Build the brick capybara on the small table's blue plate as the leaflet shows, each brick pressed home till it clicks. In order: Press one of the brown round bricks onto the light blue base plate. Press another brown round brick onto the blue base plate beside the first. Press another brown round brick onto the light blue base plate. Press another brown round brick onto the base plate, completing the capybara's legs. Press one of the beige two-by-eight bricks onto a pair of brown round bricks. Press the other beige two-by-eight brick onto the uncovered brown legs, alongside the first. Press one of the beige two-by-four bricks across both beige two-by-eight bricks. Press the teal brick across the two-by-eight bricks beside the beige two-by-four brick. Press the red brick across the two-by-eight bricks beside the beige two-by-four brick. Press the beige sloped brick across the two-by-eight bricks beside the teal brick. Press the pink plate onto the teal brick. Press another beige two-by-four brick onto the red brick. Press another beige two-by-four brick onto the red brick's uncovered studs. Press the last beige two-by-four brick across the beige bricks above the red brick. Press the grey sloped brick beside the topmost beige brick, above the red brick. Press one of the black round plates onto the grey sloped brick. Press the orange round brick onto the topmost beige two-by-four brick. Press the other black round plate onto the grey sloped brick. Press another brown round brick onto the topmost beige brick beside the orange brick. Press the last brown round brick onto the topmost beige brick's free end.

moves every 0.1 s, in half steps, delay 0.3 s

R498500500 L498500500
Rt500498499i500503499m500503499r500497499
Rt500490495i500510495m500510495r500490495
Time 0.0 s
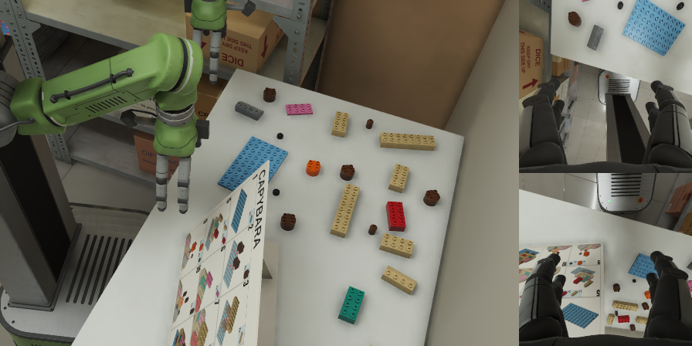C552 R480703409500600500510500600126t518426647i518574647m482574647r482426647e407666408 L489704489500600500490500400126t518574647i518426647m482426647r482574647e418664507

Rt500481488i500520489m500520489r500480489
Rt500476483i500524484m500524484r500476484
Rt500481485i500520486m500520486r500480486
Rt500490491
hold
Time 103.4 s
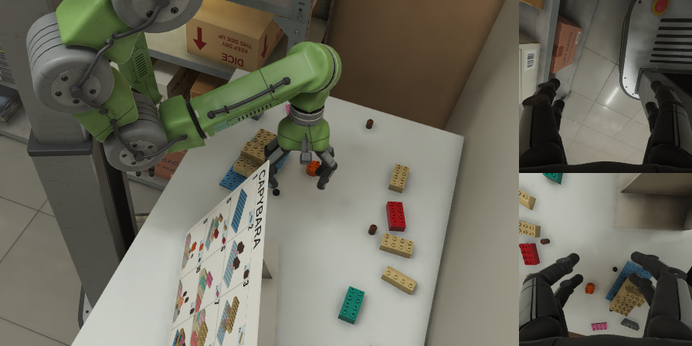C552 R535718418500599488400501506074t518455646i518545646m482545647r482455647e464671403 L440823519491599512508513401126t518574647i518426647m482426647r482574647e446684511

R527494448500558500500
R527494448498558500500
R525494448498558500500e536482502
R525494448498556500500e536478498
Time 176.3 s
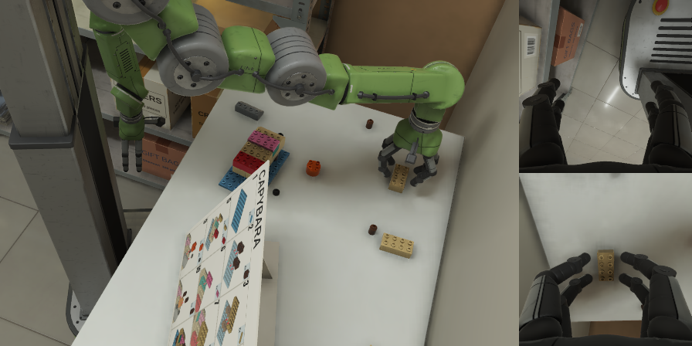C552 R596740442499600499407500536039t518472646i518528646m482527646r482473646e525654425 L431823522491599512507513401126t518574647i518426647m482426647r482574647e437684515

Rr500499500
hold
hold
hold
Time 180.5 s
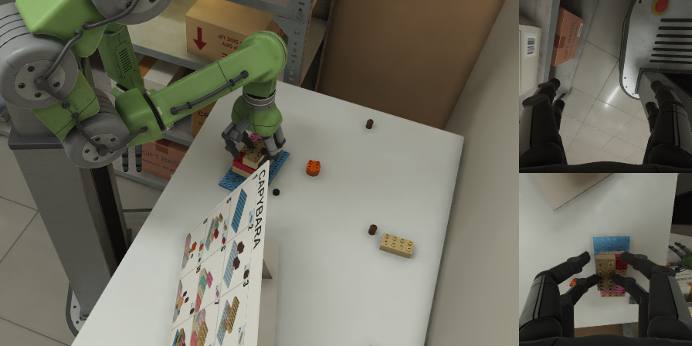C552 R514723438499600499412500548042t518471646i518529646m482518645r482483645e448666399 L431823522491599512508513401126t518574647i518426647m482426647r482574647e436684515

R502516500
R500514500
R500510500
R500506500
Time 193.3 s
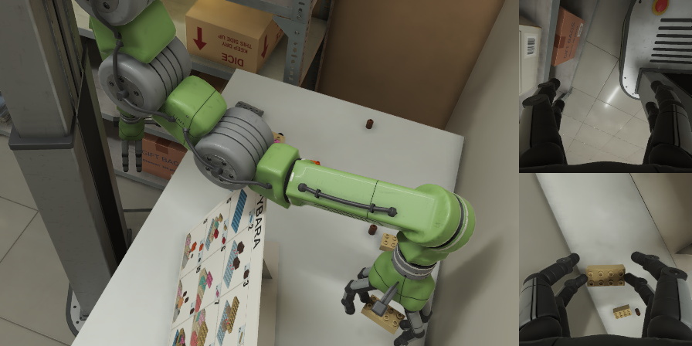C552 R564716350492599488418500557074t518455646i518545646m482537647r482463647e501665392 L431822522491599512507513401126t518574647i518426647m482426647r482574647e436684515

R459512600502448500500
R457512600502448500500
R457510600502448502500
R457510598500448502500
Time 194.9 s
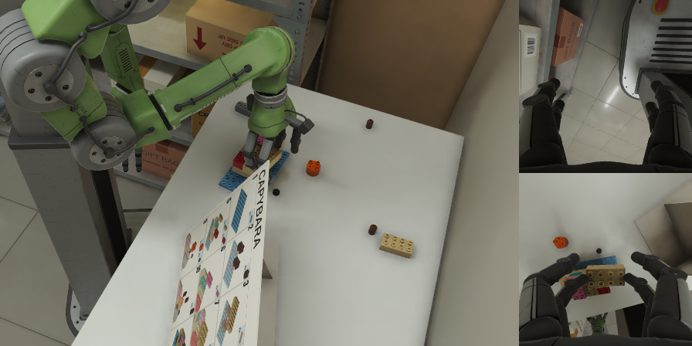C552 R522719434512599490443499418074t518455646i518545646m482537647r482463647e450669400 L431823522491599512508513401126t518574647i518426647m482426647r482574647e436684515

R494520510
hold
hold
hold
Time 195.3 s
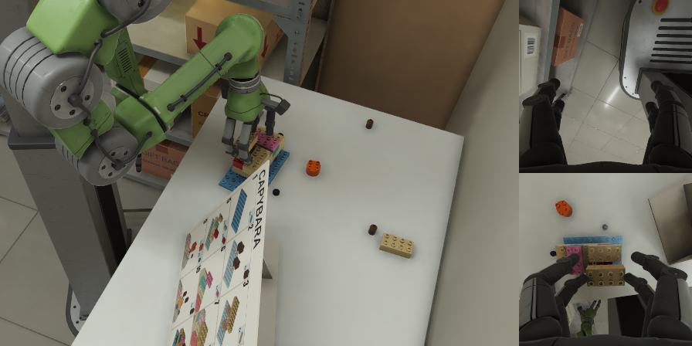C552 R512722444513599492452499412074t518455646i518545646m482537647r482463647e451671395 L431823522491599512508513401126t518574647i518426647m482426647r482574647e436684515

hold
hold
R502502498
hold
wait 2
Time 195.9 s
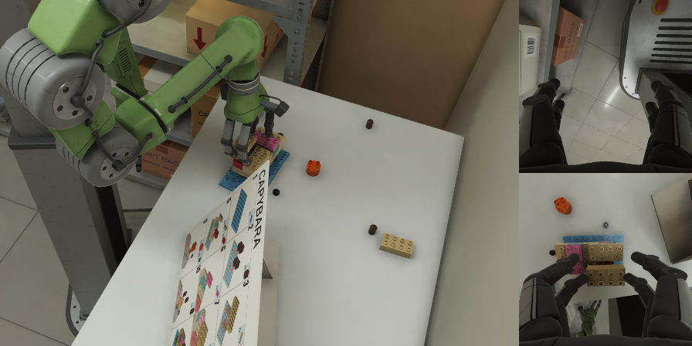C552 R512723444512599493452499412074t518455646i518545646m482537647r482463647e451672395 L431823522491599512508513401126t518574647i518426647m482426647r482574647e436684515

R500506498
R500514498502500498500
R500518498
R502518498
R502514500
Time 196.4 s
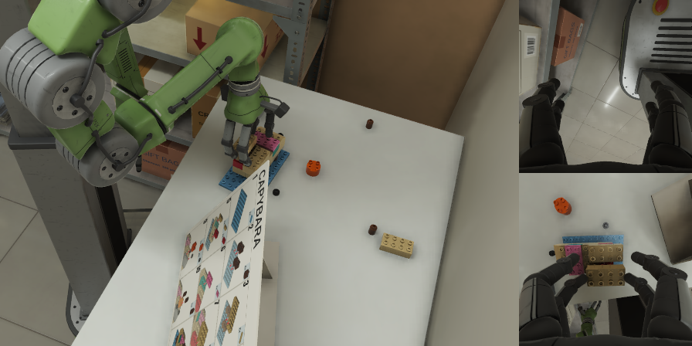C552 R512724444512599492452499412074t518455646i518545646m482537647r482463647e451672395 L431823522491599512508513401126t518574647i518426647m482426647r482574647e436684515

R502512498
R502510498
R502508500
R500508500
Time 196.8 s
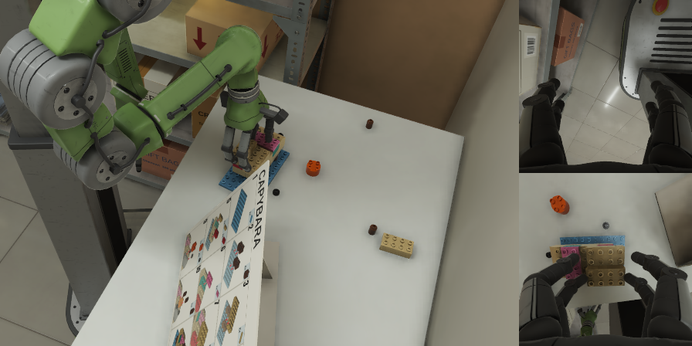C552 R512728444513599493452500412074t518455646i518545646m482537647r482463647e450673394 L431823522491599512508513401126t518574647i518426647m482426647r482574647e436684515

R500508498
R500508498
R500510496
R500510496
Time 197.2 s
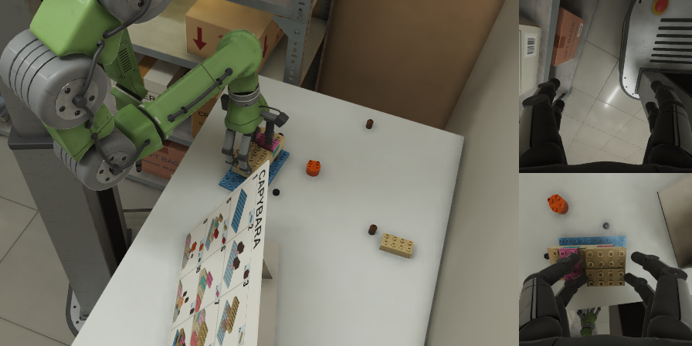C552 R513730444513599493452501412074t518455646i518545646m482537647r482463647e450673394 L431823522491599512508513401126t518574647i518426647m482426647r482574647e436684515

hold
hold
R500502498
R500496500
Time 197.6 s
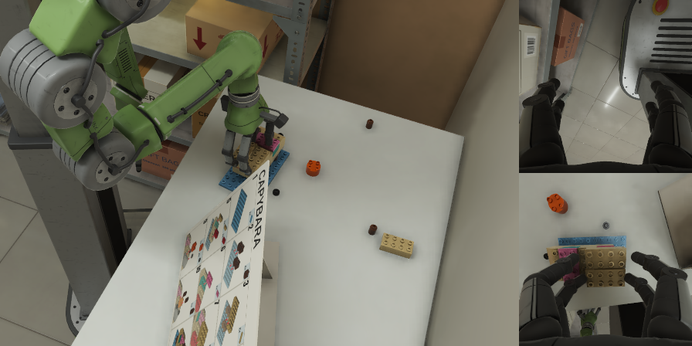C552 R513730444513599494452501412074t518455646i518545646m482537647r482462647e450673394 L431823522491599512508513401126t518574647i518426647m482426647r482574647e436684515

R500496500
R502494500
hold
hold
hold
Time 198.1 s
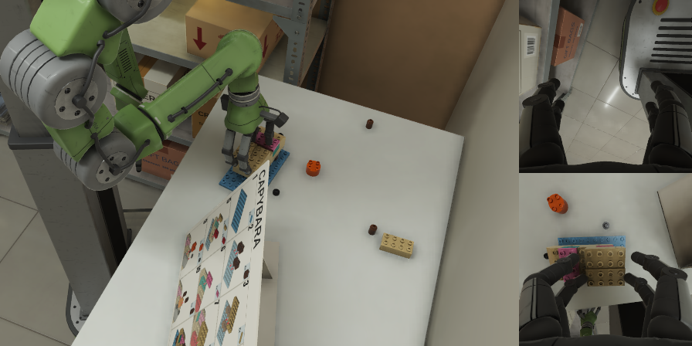C552 R513730444513599493452500412074t518455646i518545646m482537647r482463647e450673394 L431823522491599512507513401126t518574647i518426647m482426647r482574647e436684515

R500500500500500502500
R500502500502500502500
R500504500
hold
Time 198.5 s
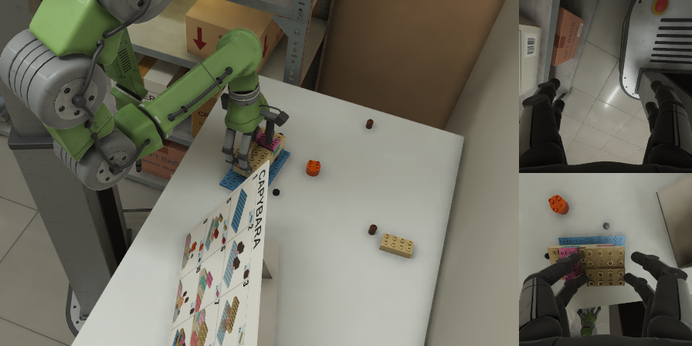C552 R513729444513599493452500412074t518455646i518545646m482537647r482463647e450673394 L431823522491599512508513401126t518574647i518426647m482426647r482574647e436684515

R500506498
R500508498
R500510498
R500512496
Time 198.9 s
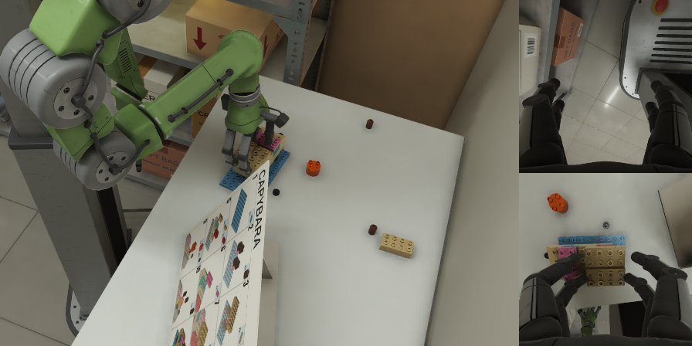C552 R513729444512599494452501412074t518455646i518545646m482537647r482463647e450673394 L431823522491599512508513401126t518574647i518426647m482426647r482574647e436684515

hold
hold
hold
R500502498
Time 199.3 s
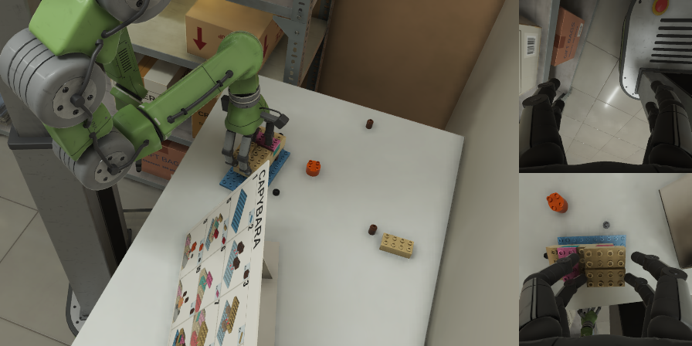C552 R513730444512599495452501412074t518455646i518545646m482537647r482462647e450673394 L431823522491599512508513401126t518574647i518426647m482426647r482574647e436684515

R500496500
R500496500
R500496500
R500496500
hold
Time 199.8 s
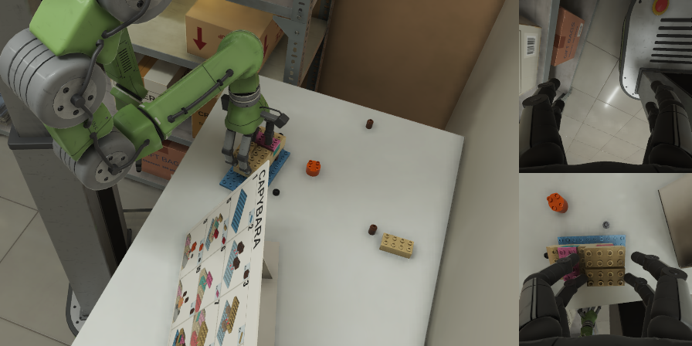C552 R513729444512599494452501412074t518455646i518545646m482537647r482463647e450673394 L431823522491599512507513401126t518574647i518426647m482426647r482574647e436684515

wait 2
R502502498
R502502498502500502500
R502502500
R502504500
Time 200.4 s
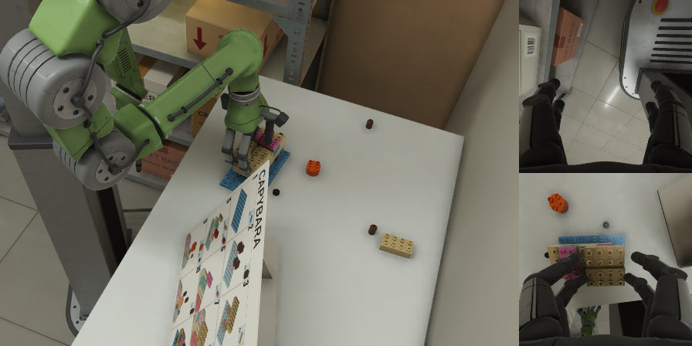C552 R513729444512599494452501412074t518455646i518545646m482537647r482463647e450673394 L431823522491599512508513401126t518574647i518426647m482426647r482574647e436684515

R500506500
R500508500
R500510498
R500510498
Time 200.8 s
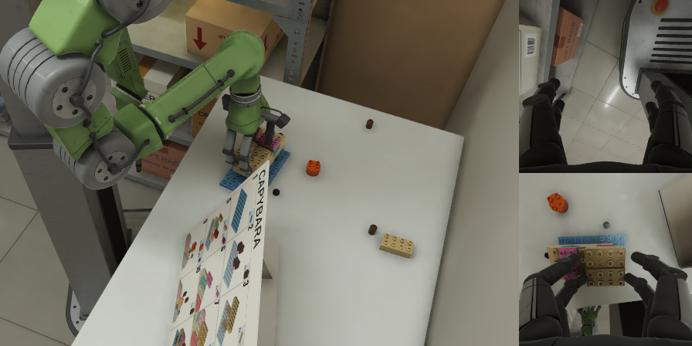C552 R513730444511599495452501412074t518455646i518545646m482537647r482463647e450673395 L431823522491599512508513401126t518574647i518426647m482426647r482574647e436684515

hold
R500508498
hold
hold
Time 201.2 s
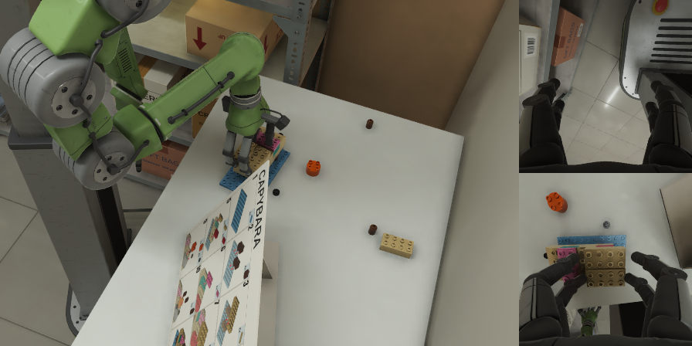C552 R513730444511599495452502412074t518455646i518545646m482537647r482463647e449673395 L431823522491599512508513401126t518574647i518426647m482426647r482574647e436684515

R500502498m500492499r500508499
R500496500m500499500r500501500
R500496500t500499500i500501500m500501500r500499500
Rt500498500i500502500m500502500r500499500
R500496500t500497500i500503500m500502500r500498500
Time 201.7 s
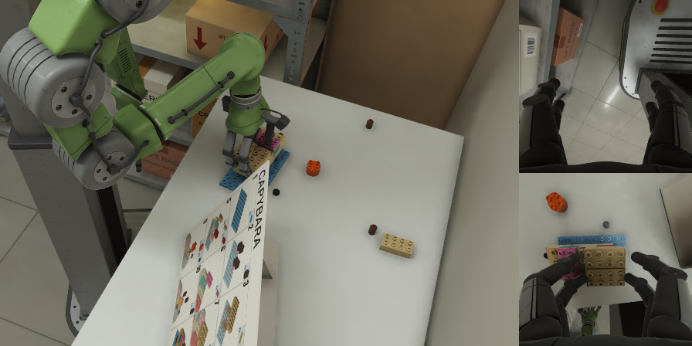C552 R513730444511599495452501412074t518455646i518545646m482537647r482462647e449673395 L431823522491599512508513401126t518574647i518426647m482426647r482574647e436684515

R500494500t500496500i500504500m500503500r500497500
R500490500498500500500i500503500m500505500r500495500
R502486500t500500501i500501500m500508500r500492500
R502484500498500498500t500501500i500499500
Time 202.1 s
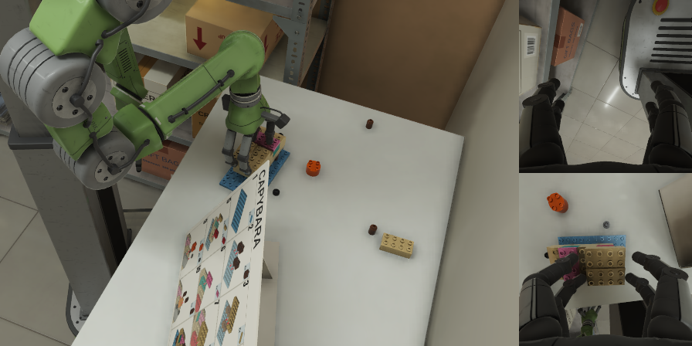C552 R513729444511599495452501412078t518453646i518547646m482540647r482461647e450673395 L431823522491599512508513401126t518574647i518426647m482426647r482574647e436684515

R502484502
R502492502498500500500
hold
hold
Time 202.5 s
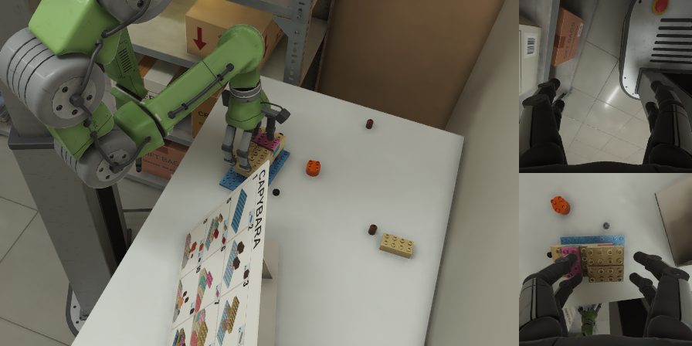C552 R513726444512599494452500412081t518452647i518549646m482547647r482453647e450673395 L431823522491599512508513401126t518574647i518426647m482426647r482574647e436684515

hold
Rm500485500r500515500
Rm500490502r500510502
Rm500490502r500509502
Rm500491502r500508502
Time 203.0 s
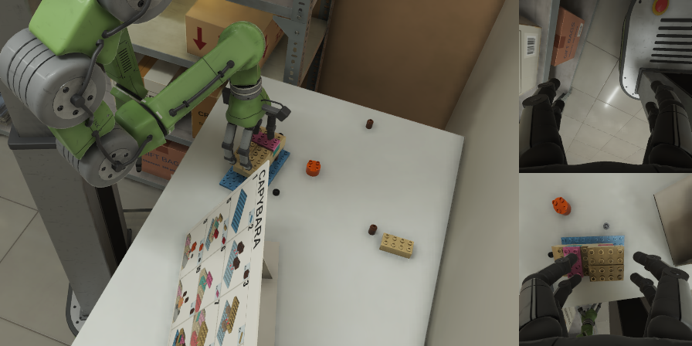C552 R513726444512599493452500412080t518452647i518548646m482547647r482453647e451672395 L431823522491599512508513401126t518574647i518426647m482426647r482574647e436684515

Rm500489501r500510501
Rm500488500r500511500
Rm500488499r500512499
Rm500488499r500512499
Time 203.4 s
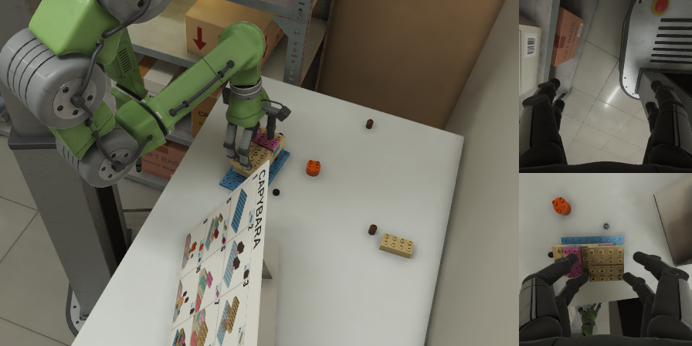C552 R513726444512599493452500412080t518452647i518548646m482534649r482465649e451672395 L431823522491599512508513401126t518574647i518426647m482426647r482574647e436684515

Rm500488499r500511499
Rm500489498r500511499
Rm500490498r500511498
hold
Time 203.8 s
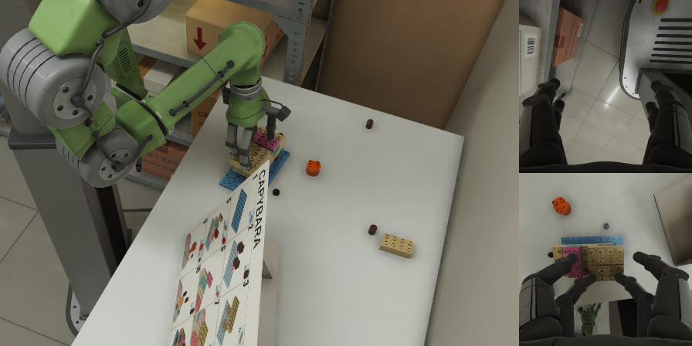C552 R513726444512599493452500412080t518452647i518548646m482520649r482479648e451672395 L431823522491599512508513401126t518574647i518426647m482426647r482574647e436684515

Rr500505499
R504502506
R506504512
R504506508
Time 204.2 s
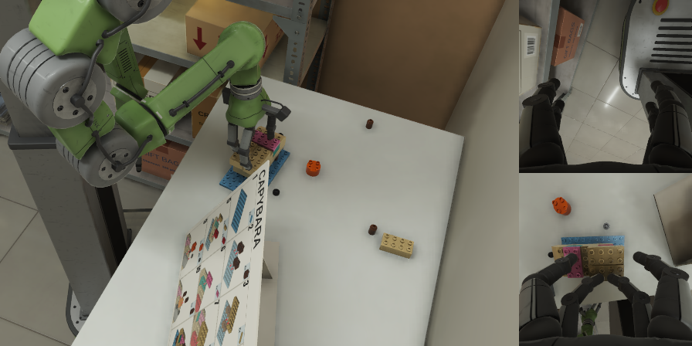C552 R513726444512599493452500412080t518452647i518548646m482509647r482490647e451672395 L431823522491599512508513401126t518574647i518426647m482426647r482574647e436684515

R502510502
R500512498
R500514498
R500516496
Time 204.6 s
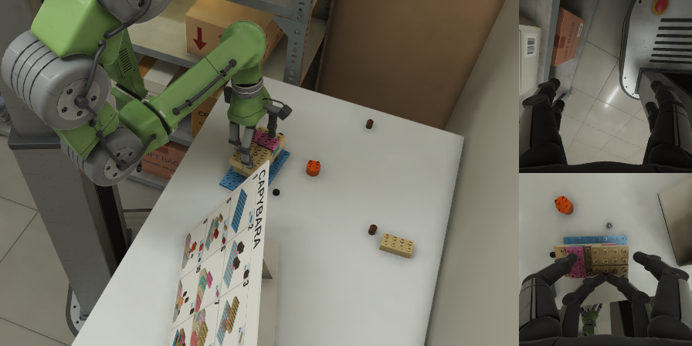C552 R514727446512599493452500412080t518452647i518548646m482508647r482492647e452673396 L431823522491599512508513401126t518574647i518426647m482426647r482574647e436684515

R498520494r500499501
R498524494m500500502r500498502
R500526492r500497503
Rm500499502r500497503
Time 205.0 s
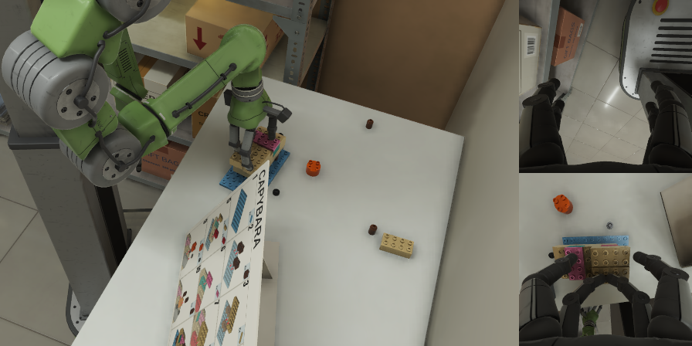C552 R514728446512599494452500412080t518452647i518548646m482508646r482493646e452674396 L431822522492599512508513401126t518574647i518426647m482426647r482574647e436684515

R498526492
Rm500499502
R498526494
R498524494t500504500i500497500m500518501r500483501
